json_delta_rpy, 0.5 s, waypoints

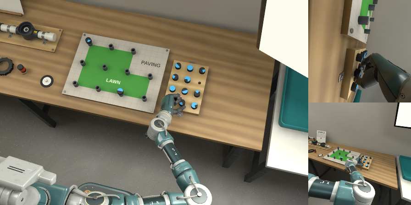R 585 -338 44, 47 -66 -59, 81 59 0, 13, tips 15 27 125, 15 68 125, 7 43 74, -10 40 66, -22 39 60. Base. Camera 85 -434 1489, 31 14 -94, 24 -97 -6

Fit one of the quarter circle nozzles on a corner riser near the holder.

{"arm": {"position": {"x": 9.3, "y": 15.2, "z": 48.7}, "rotation": {"roll": 0.1, "pitch": 0.0, "yaw": -2.0}, "grip": 0.00, "thumb": {"thumb_x": 1.0, "thumb_y": 15.6, "thumb_z": -4.4}, "index": {"index_x": 2.1, "index_y": -13.8, "index_z": -3.4}, "middle": {"middle_x": 0.1, "middle_y": 0.1, "middle_z": -5.6}, "ring": {"ring_x": 0.0, "ring_y": 0.0, "ring_z": -4.6}, "little": {"little_x": 1.1, "little_y": 1.2, "little_z": -3.4}}, "base": {"forward": -0.1, "left": -0.2, "turn_left": 0.0}}
